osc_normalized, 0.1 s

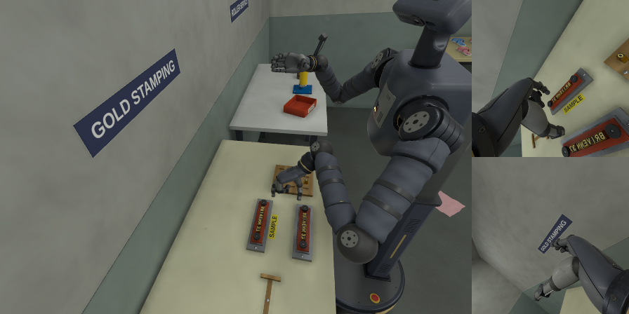R 433 -83 1397, 5 98 17, 98 -9 20, 96, tips 15 -12 123, 21 106 124, 4 106 125, -13 107 122, -28 104 102. L 412 199 1003, 1 34 -94, -100 2 0, 54, tips 15 0 124, 15 -94 125, 6 -43 74, -10 -40 66, -21 -39 59. Base. Camera 396 820 1726, 23 -73 -65, -97 -23 -9

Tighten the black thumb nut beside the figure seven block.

done
